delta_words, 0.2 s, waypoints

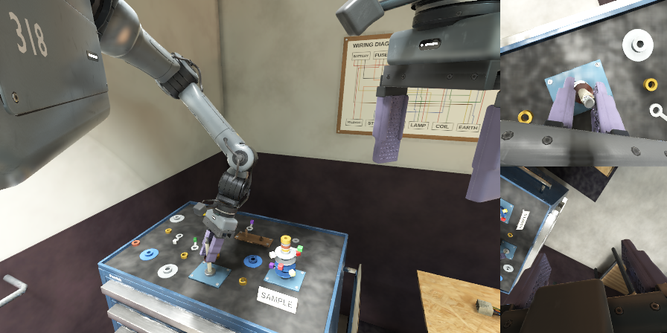R 171 88 244, 0 100 0, 31 0 -95, 94. L -128 471 616, -36 90 -25, -58 0 82, 24. Base. Camera 542, -1 33 94, 100 3 0

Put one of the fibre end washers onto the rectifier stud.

R down 1 L down 38 tipaway 0 close 24 B500500500
